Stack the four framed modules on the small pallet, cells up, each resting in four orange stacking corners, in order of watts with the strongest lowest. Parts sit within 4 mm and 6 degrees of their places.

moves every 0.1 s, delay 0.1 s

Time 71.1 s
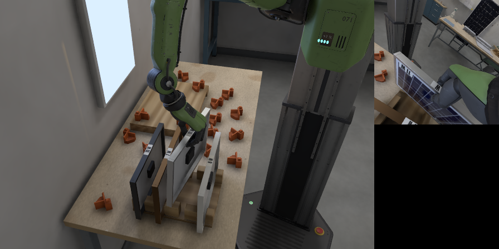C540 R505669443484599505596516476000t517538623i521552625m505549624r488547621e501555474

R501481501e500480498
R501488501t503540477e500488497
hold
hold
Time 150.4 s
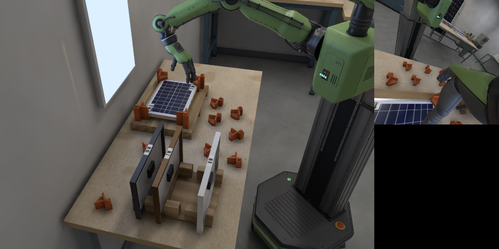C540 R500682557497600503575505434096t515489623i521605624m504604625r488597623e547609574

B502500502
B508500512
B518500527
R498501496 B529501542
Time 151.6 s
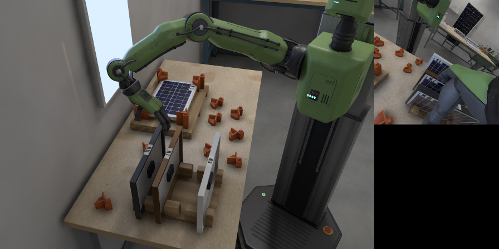C540 R473682472496600503594505466096t515488623i521606624m504606625r488607622e511609505

R502498503 B515501521
R501498504
R500499505499500500500
hold
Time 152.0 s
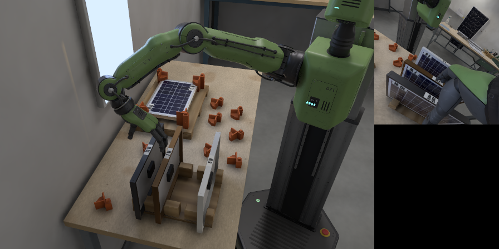C540 R471682454496600502596505473096t515488623i521606624m504606625r488607622e506609490

hold
R500500497
hold
hold
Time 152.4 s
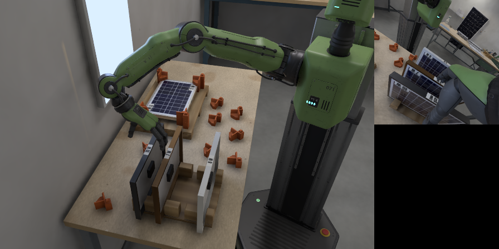C540 R471682455496600502596505473096t515488623i521606624m504606625r488607622e506609491

hold
hold
hold
hold
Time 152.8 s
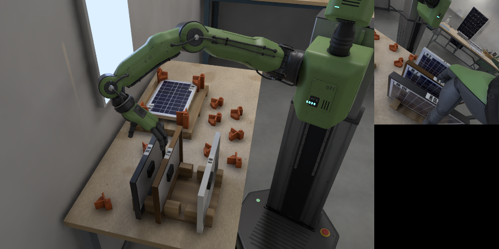C540 R471681455496600502596505473096t515488623i521606624m504606625r488607622e506609491

hold
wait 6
R501502498500500501500t500506501i500496501m500497500r500498500
R501504496t500516501i500485501m500489500r500489500
R501505495500499502500t500516501i500485501m500488500r500489500
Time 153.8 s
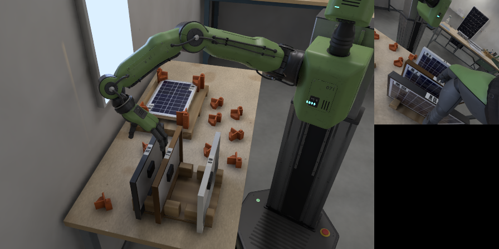C540 R471682455495600502596505473096t515492624i521603625m504604625r488605622e506609491

R501505495t500514500i500489500m500488500r500489500
R502505496501500501500t500513500i500489500m500488500r500489500
R501506497501500501500t500514500i500489500m500488500r500489500
R501506497500500501500t500513500i500489500m500488500r500489500
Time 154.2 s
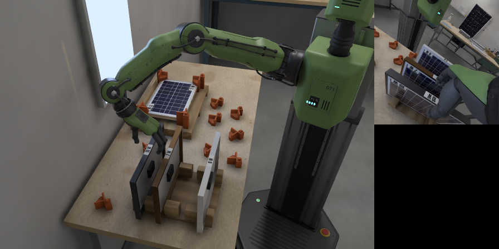C540 R472684453493600503596508474060t515511624i521584626m504587625r488589622e507609489

R501507497500500501500t500504500i500490500m500488500r500489500
R501512498500500502500t500502500i500495500m500495500r500489500
R501518499t500501500i500496500m500495500r500495500
R500523499500499502500t500502500m500497500r500496500
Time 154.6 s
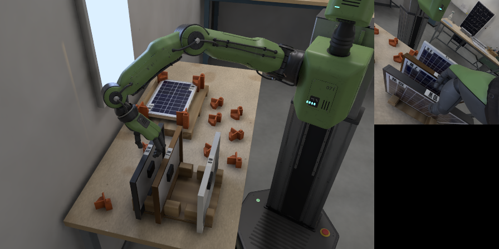C540 R472689452491600503596510474041t515519624i521574626m504576625r488575622e507610488

R500524500500499503500t500501500i500497500m500499500
R500516500t501508499i500494499m500497500
Rt500502500i500499500m500499500
R501501500t500500501i500502500
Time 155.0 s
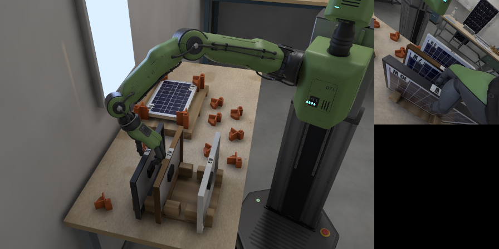C540 R472697452488599503596513475032t515524624i521569625m504572625r488573622e506613487

Rm500501500
Rt500498500
hold
Rt500506500i500496500m500496500r500495500
Rt500505500i500495500m500495500r500494500
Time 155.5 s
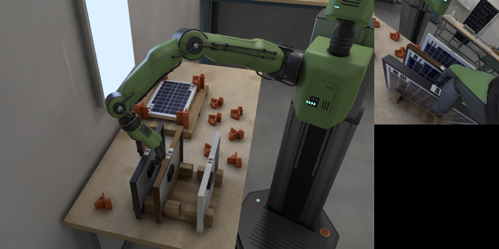C540 R472697452488599503596512475035t515521624i521572625m504572625r488573622e506613487

R501500499t500505500i500495500m500495500r500494500
Rt500505500i500495500m500495500r500494500
R501501499t500505500i500495500m500495500r500494500
Rt500505500i500495500m500495500r500494500
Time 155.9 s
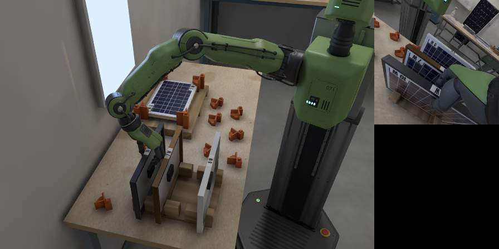C540 R472697452488599503596513475022t515528625i521565625m504565625r488565622e506613487

R500501500t500500499i500495500m500495500r500494500
Rt500499500i500495500m500495500r500494500
Ri500494500m500495500r500494499
Ri500494500m500495500r500494499
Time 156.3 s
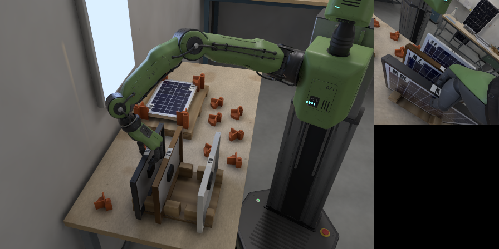C540 R472698452488599503596513475015t515529624i521560626m504560625r488558622e506613487

Ri500494500m500495500r500495500
Ri500494500m500495500
Rt500507499i500497499m500499500
Rt502523493i499489495m500495497
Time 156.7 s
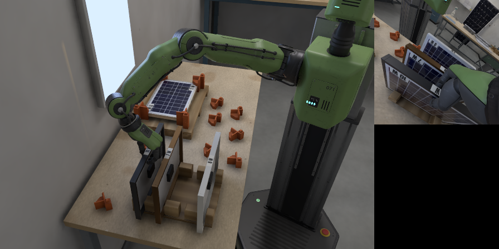C540 R472698452488599503596513475009t515528625i521553626m504553625r488552622e506613487

Rt504537484i498480490m501491495r500496500
Rt506547474i498476485m501488493
Rt506545474i498478486
Ri498477486m501490495r501492496
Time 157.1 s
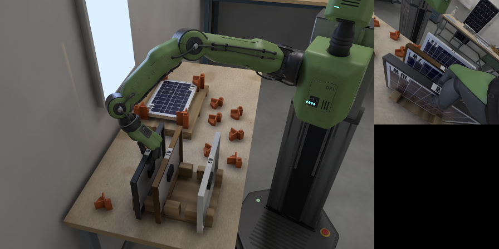C540 R472698452487599503596513475000t515535624i520548624m504548623r488549622e506613487

Rt506542475i498476486
Rt506542476r502491495
R500497500
R501493500e500494499
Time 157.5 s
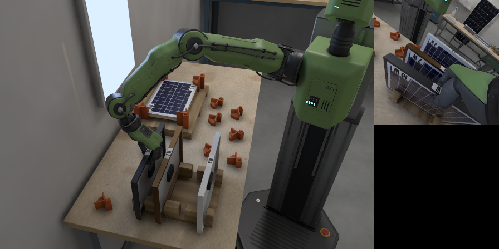C540 R472698452488599503596513475000t515535624i521548624m502549623r487548622e506613487

R501487500e500487499
R501481500e500482500
R502476500m503489493r501493496e500480500
R501473499e501477500
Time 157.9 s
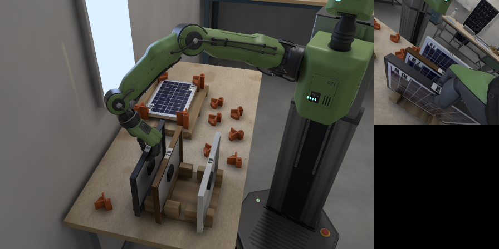C540 R472693452488599503596512476000t515535624i521548624m502548623r487548622e506609487

R501468499e501475500
R501469500e501476500
R502472500e501477500
R502476500501501501500e500478500
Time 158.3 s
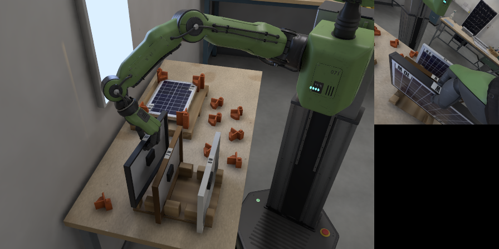C540 R472681452488599503596512475000t516536624i521549625m504548623r487546621e506599487

R501475500t504542476r501496499e500478500
R501475500e500478500
R501475500e500478500
R502475500e500478500
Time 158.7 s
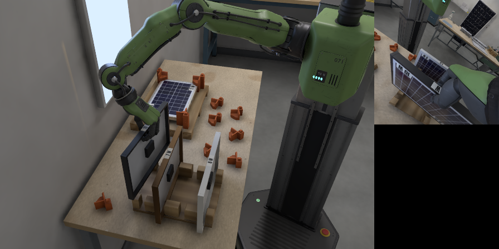C540 R472671452488599503596512474000t516536624i521549625m504548623r487546621e506589487

R502475500e500477500
R502475500e500477500
R501475500e500478500
R501475500500499501500e500478500
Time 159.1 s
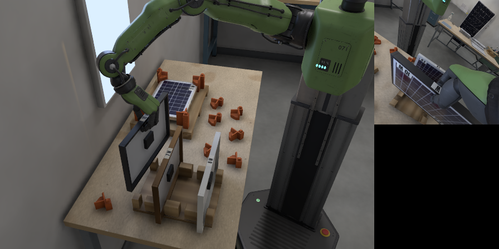C540 R472661452488599503596512474000t516536624i521549625m504548623r487546621e506579487

R502474500t503542476m501489494r502496497e500477500
R502475500e500477500
R501475501e500477500
R501475501e500478500
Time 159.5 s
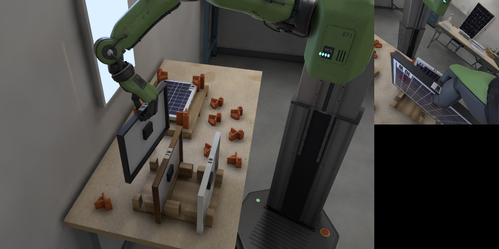C540 R472651452488599503596512475000t516536624i521549625m504547623r488546621e506569487

R501474500e500477500
R502475500e500477500
R502475500e500477500
R502476500t502542475m501489492r501497498e500478500
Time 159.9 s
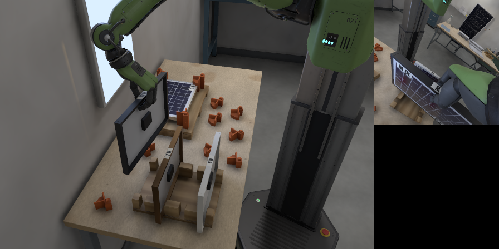C540 R472641452488599503596512475000t516536624i521549625m504547623r488546621e506559487

R501478500e500479500
R501483500e500482500
R502487500e500489500
hold
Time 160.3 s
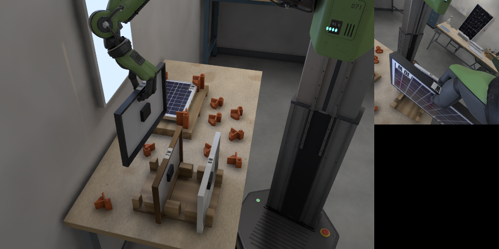C540 R472634452488599503596513475000t516536624i521549625m505548623r488546621e506550487

hold
Rt502542476i497476487r500497498
hold
hold
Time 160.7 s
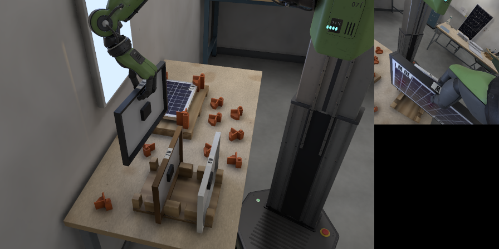C540 R472633452488599503596512475000t516536624i521549625m505548623r488546621e506549487

hold
R501496500 B498500499
B491500498
B481500497
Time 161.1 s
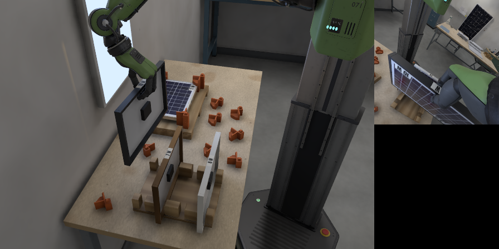C540 R472633453488599503596512475000t516536624i521549625m506548623r488547621e506549487

Rm500487492r501497499 B471500499
B462500501
B454499500
B447499497
